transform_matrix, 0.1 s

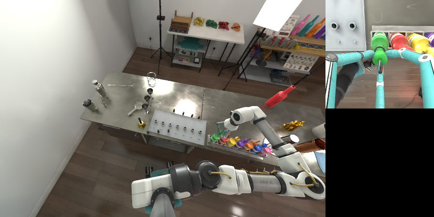R 267 -509 231, 0 0 -100, -82 -57 0, 23, tips 0 -18 198, 16 10 199, -15 10 199. Base. Camera 36 -24 1146, 49 -8 -87, -17 -98 -1
matrix: 0.573 -0.820 -0.005 0.267 -0.820 -0.573 0.001 -0.509 -0.003 0.003 -1.000 0.231; gripper: 0.023; thumb: 0.000 -0.018 0.198; index: 0.016 0.010 0.199; middle: -0.015 0.010 0.199
base: 0.000 0.000 0.000

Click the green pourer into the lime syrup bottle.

matrix: 0.573 -0.820 -0.004 0.269 -0.820 -0.573 0.001 -0.509 -0.003 0.003 -1.000 0.213; gripper: 0.008; thumb: 0.000 0.001 0.193; index: -0.009 -0.004 0.189; middle: 0.010 -0.006 0.188
